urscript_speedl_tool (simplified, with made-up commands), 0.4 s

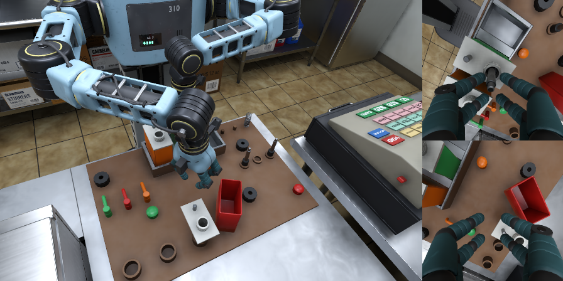R 13 519 346, 8 99 13, 84 0 -55, 24, tips 19 -20 131, 19 20 131, -19 20 131, -19 -20 131. L -30 531 514, 0 100 1, 84 1 -54, 20, tips 19 18 131, 19 -18 131, -19 -13 129, -19 13 130. Base. Camera 703, 7 75 66, 100 -9 0

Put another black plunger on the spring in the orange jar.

right: speedl(in_tool([0.118, 0.029, 0.042, 0.00, 0.00, 0.00]), a=5)
right: rq_move(200)
right: set_thumb([0.000, 0.000, 0.000])
right: set_index([0.000, 0.000, 0.000])
right: set_middle([0.000, 0.000, 0.000])
right: set_ring([0.000, 0.000, 0.000])
left: speedl(in_tool([0.029, -0.001, -0.110, -0.01, 0.00, -0.04]), a=5)
left: rq_move(195)
left: set_thumb([0.000, 0.005, 0.000])
left: set_index([0.000, -0.006, 0.000])
left: set_middle([0.000, -0.012, 0.002])
left: set_ring([0.000, 0.011, 0.002])
set_base([0.000, 0.000, 0.000])
